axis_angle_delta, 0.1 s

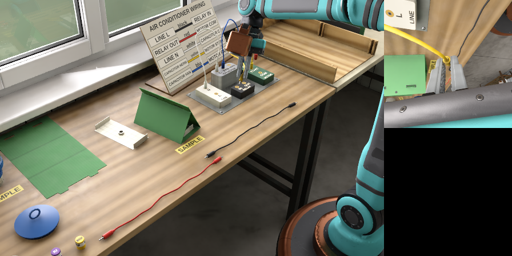R 556 -56 152, -13 44 -89, -96 -29 -1, 10. Base. Camera -52 1072 885, 47 -65 -60, -81 -58 0

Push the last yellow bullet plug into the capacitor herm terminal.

position: 1.2 -2.9 7.2; rotation: -0.83 -0.33 0.46 17.1; gripper: 0.0
base: 0.0 0.0 0.0
